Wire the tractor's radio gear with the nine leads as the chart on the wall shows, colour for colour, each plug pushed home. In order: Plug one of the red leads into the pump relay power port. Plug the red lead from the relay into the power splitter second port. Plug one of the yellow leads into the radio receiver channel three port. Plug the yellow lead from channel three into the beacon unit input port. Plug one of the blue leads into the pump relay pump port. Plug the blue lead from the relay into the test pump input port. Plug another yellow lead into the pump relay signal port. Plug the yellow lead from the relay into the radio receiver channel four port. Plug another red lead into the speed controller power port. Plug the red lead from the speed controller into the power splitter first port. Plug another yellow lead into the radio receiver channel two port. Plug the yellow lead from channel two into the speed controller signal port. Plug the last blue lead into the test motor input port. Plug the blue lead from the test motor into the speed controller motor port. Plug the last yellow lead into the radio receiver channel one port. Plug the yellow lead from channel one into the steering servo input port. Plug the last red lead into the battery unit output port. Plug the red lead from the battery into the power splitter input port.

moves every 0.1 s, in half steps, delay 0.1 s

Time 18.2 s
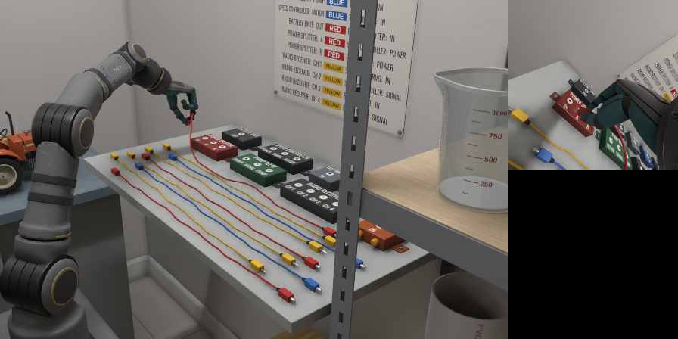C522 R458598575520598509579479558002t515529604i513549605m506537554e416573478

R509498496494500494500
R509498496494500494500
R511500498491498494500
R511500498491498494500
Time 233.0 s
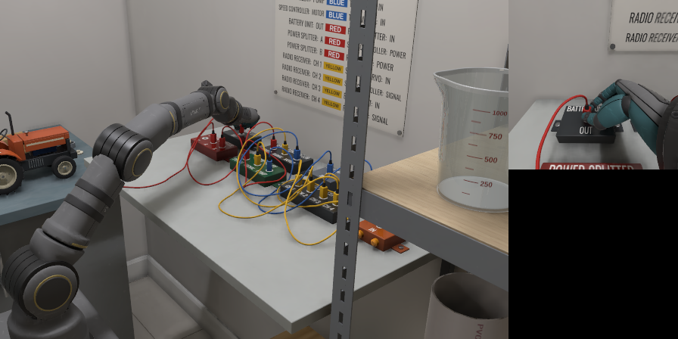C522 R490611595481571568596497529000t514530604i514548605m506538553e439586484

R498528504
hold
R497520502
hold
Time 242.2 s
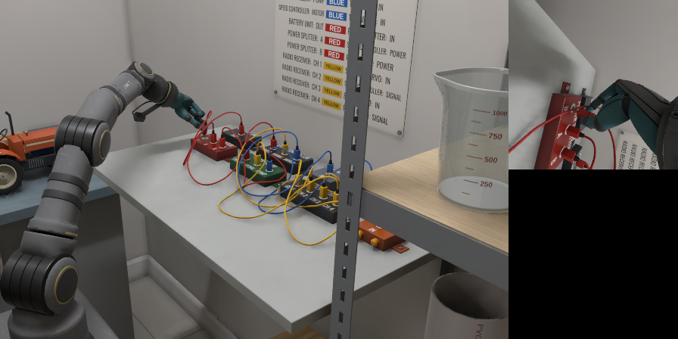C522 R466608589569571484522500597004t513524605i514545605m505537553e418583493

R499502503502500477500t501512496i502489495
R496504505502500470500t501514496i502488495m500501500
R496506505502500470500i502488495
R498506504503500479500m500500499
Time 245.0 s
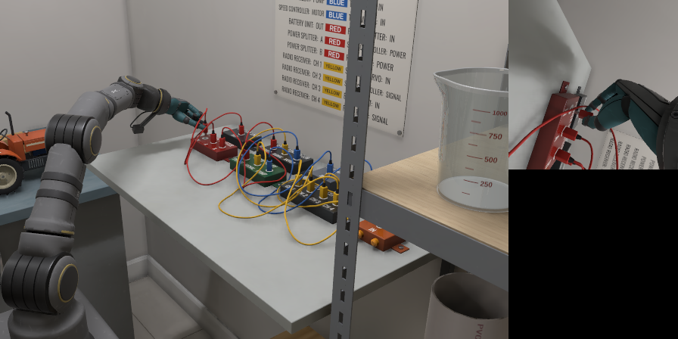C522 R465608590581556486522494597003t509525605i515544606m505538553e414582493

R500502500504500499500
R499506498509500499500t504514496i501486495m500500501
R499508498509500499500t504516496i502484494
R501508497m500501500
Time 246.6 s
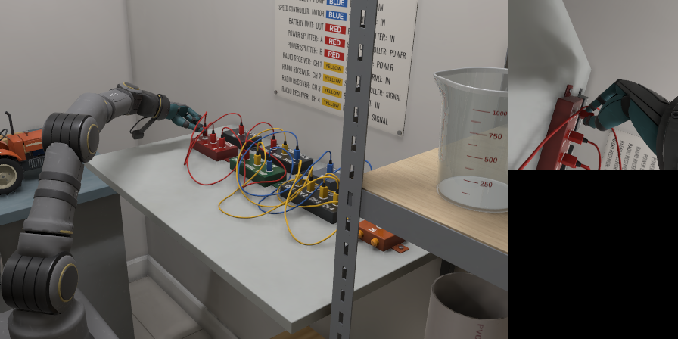C522 R465611590582556488522489597001t507527604i514544606m505538553e413581491

R504518495
R506522494
R507526493
R509524492
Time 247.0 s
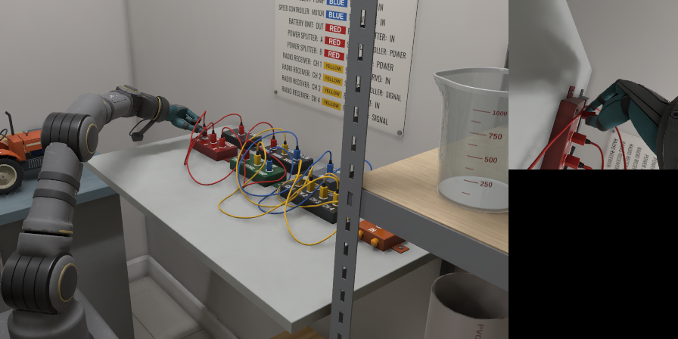C522 R464612590582556489521488597000t504530603i514545606m505538553e413581491

R509524492
hold
hold
hold
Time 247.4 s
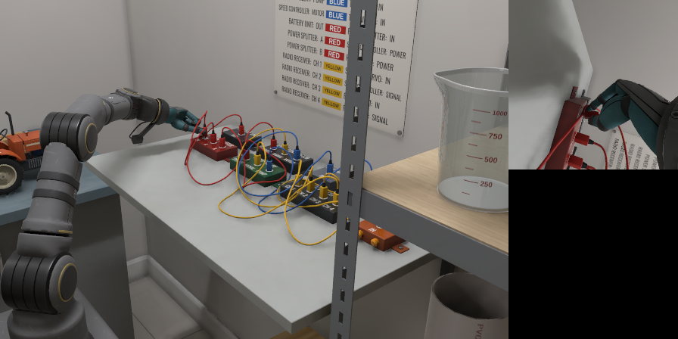C522 R464613590582556489521488597000t501532602i514546606m505538553e413581491

hold
R510514493
R511512491
R510510489
R510508486
R510506486
R512506485
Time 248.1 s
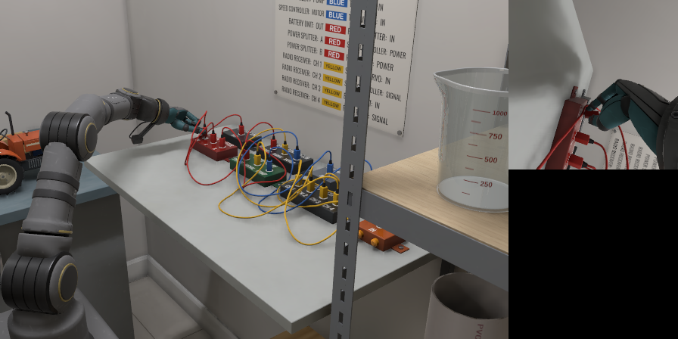C522 R464613589582556489521488597000t502533602i514548607m505538553e413580490

hold
hold
hold
hold
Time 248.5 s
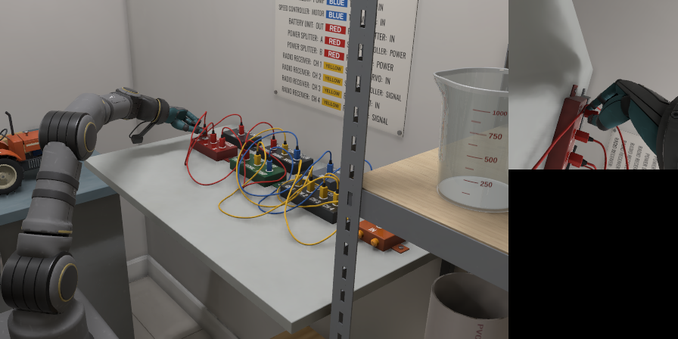C522 R464613589582556490521488597000t504532602i514549607m505538553e413580490

hold
hold
R506504494498500501500t511523490
R503500498500500500500t511518493i505472486m500500501
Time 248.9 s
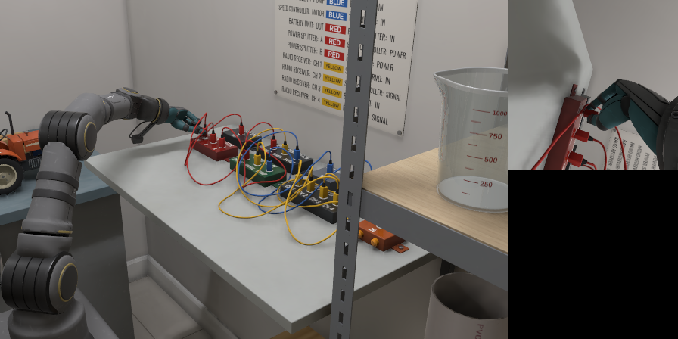C522 R464612589582556490521488597000t504532602i514549607m505538553e413580490

Rt509505499i501488495m500500505
R504500495498500501500t508494502i499504499m500498507
R507496496494494509500t508493502i499507499m500499506
R508488497488486518500t506493501i499508498m500500502
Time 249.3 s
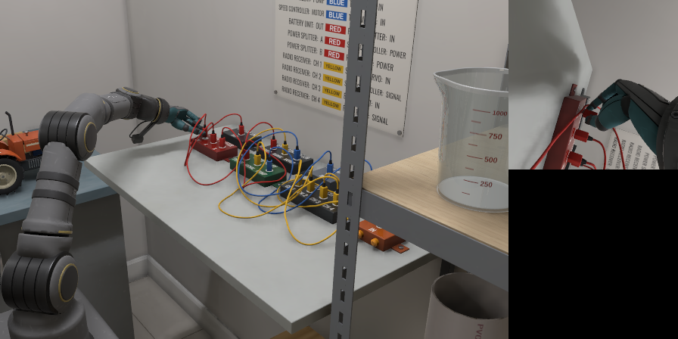C522 R465612588582557490520488597003t510528604i513550606m505536558e413579489

R511482498485480524500t503495500i500506498m500500502
R509480499486480526500t501498500i500502500m500500502
R507486500490486518500t499500500
R504492499m500500502
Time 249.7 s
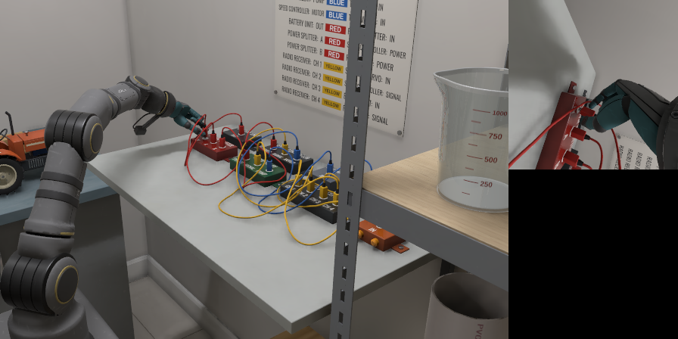C522 R466610588574566493511498599011t514523604i513556605m506536561e418579488

hold
hold
hold
Rt500506500i500495500
hold
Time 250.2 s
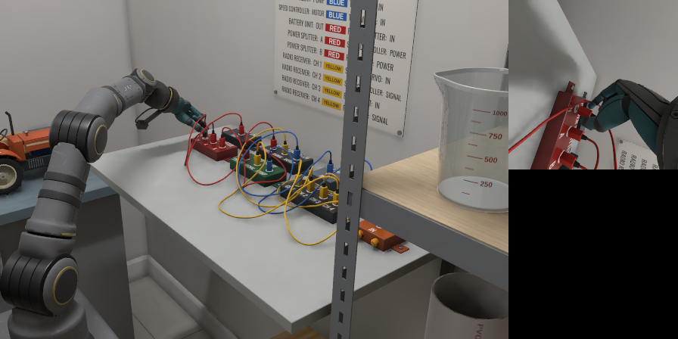C522 R466610589573568493509500600010t513523605i513556605m506536562e418579488

Ri500495500
Rt500505500i501494500
Rt500502500i501495500
Rt501506498i501494498
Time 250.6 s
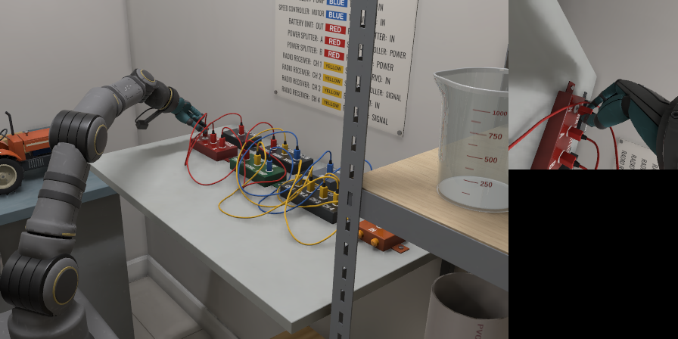C522 R466610589573568493509500600002t512528605i513550606m506536562e418579488

Rt502517494i503483494m500500498
Rt503527489i505475488m500500497
Rt503529487i505473486
Rm500500497
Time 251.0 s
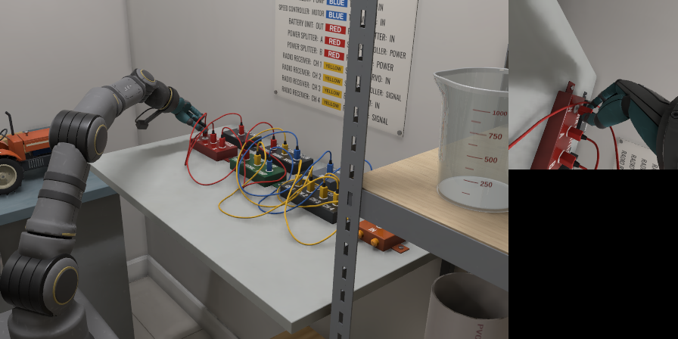C522 R466610589573568493509500600000t513530605i513549606m506536560e418579488

Rm500500497
hold
R502502499m500500497
R501506497
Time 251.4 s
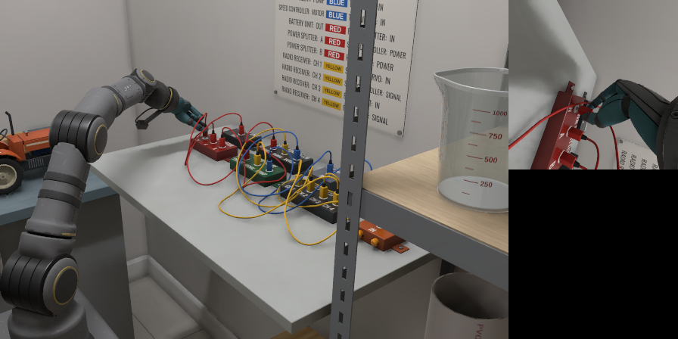C522 R466610589573568493509500600000t512531605i513549606m506536557e418579488

R501510497
R502514496m500500498
R502518496
R502522496
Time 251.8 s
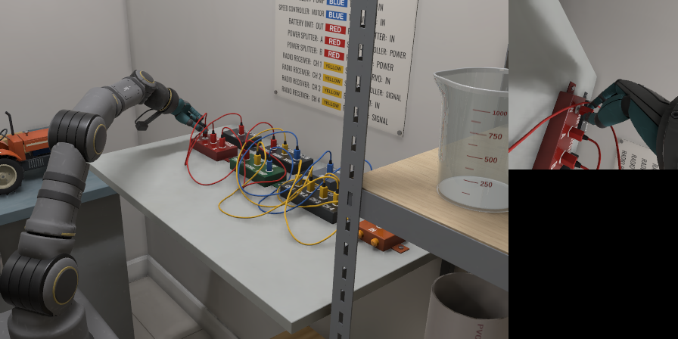C522 R466610588573568494509499600000t511531604i513549606m506537555e418579488

R502526496i506472486m500501498
R504526495
R504522495
hold
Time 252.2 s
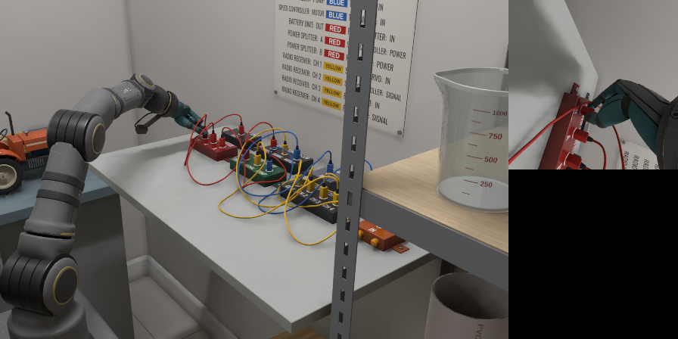C522 R465612588574567494509499600000t509533604i513551606m506538553e418578487

hold
R507516496497500502500
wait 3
R505508497498500501500t507522490i506473487m500500501
R503500498500500500500t506509496i503486494m500498503
Rt504493500i500501498m500498506
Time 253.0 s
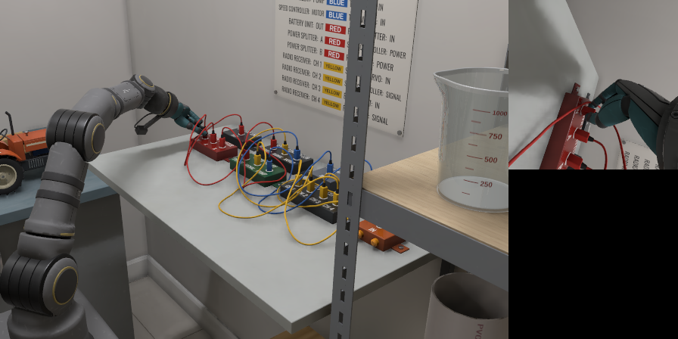C522 R465612588574568495508499600000t509533604i513551606m506537554e418578487

R502500496t504488501i500507499m499499508
Rt503487501i499508499
R501496497m500501503
R494488499t500497500i500503500m500501502
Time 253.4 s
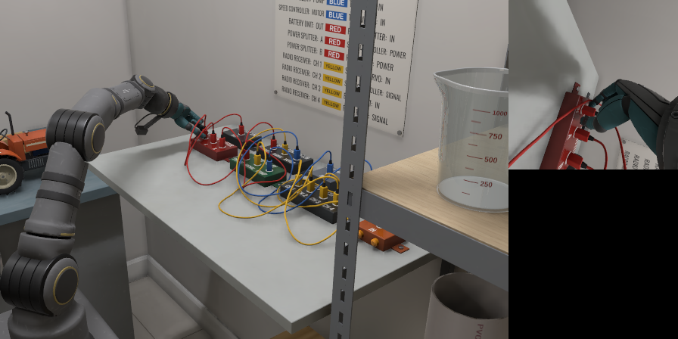C522 R465612588574568494509499600014t513521604i513558605m505536561e418578487

R488472500i500500501
R474444500
R460418500i500499500
R446404497
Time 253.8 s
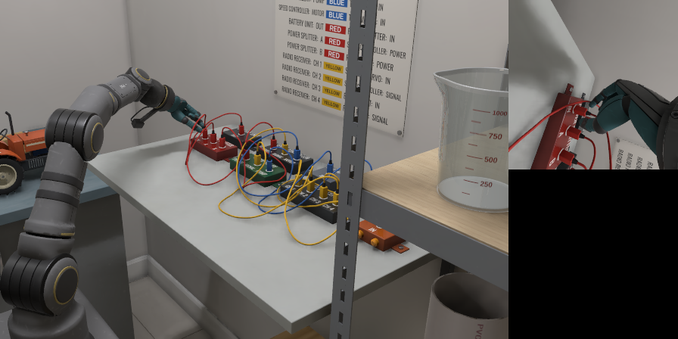C522 R461604588574568495508499600015t513520604i513559606m505537562e416578487

R441400493
R436412489
R437428488
R439448487
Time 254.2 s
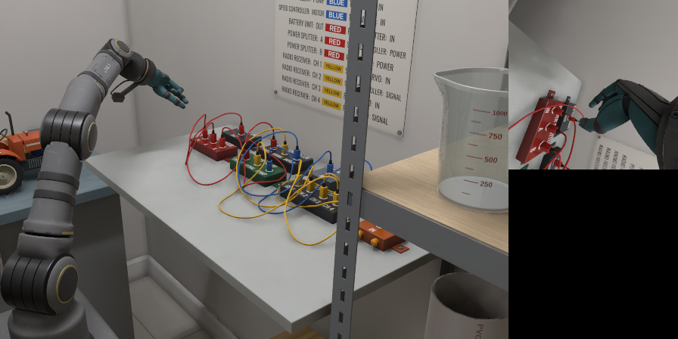C522 R450589587573568495508499600015t513520604i513558605m505537562e413578488

R444466487
R455482489
R468492492
R483498497
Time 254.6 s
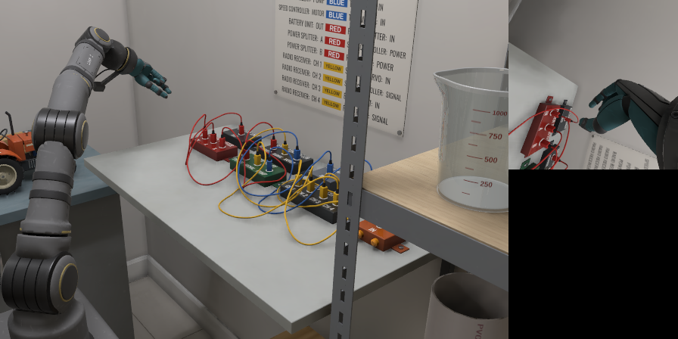C522 R442584585574568495508499600015t513520604i513558605m505537562e410578487

hold
hold
hold
hold
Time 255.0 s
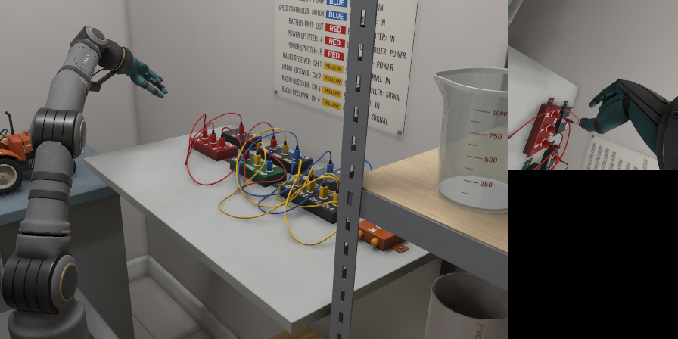C522 R441584585574568494509499600015t513520604i513558605m505537562e409578487

hold
hold
hold
hold
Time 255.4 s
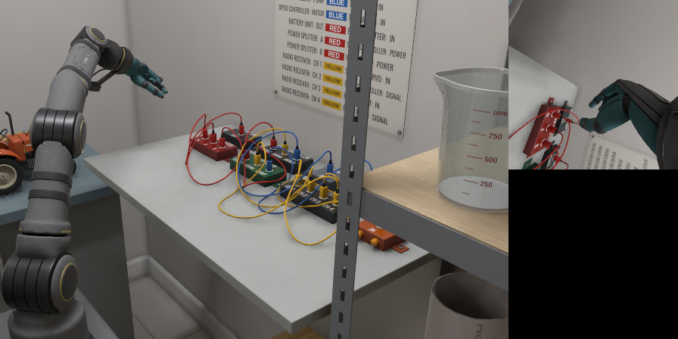C522 R441584585574568494509499600015t513520604i513558605m505537562e409578487

hold
hold
hold
hold
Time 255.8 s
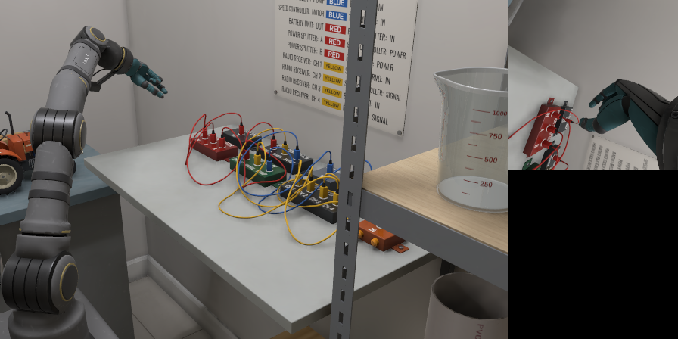C522 R441584585574568494509499600015t513520604i513558605m505537562e409578487

done
